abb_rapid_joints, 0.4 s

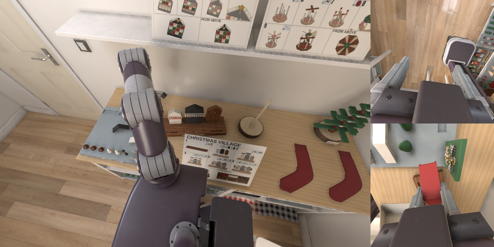R joints 65 41 31 78 0 30 -75, 246 -583 226, 1 -1 -100, 17 -99 1, 35. L joints 48 19 21 107 0 33 -48, 298 453 341, 0 0 -100, 0 -100 0, 94. Torso joints 882. Base. Head -80 59. Camera -49 -69 962, 9 -51 -86, -98 -17 0
T_ROB_R: MoveAbsJ [64.7,40.6,30.7,77.8,0.2,30.4,-74.7], vmax, fine, tool0;
T_ROB_R: g_MoveTo 35.0;
T_ROB_L: MoveAbsJ [48.0,19.1,21.5,106.7,0.0,32.8,-48.0], vmax, fine, tool0;
T_ROB_L: g_MoveTo 94.0;
Set_torso [881.9];
Set_base [0.0,0.0,0.0];
Set_head [-80.0,58.9];

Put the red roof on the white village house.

T_ROB_R: MoveAbsJ [64.3,40.9,30.5,77.4,0.0,30.6,-74.1], vmax, fine, tool0;
T_ROB_R: g_MoveTo 31.2;
T_ROB_L: MoveAbsJ [47.6,19.5,21.4,106.3,-0.2,33.0,-47.4], vmax, fine, tool0;
Set_base [-86.0,-0.9,0.0];
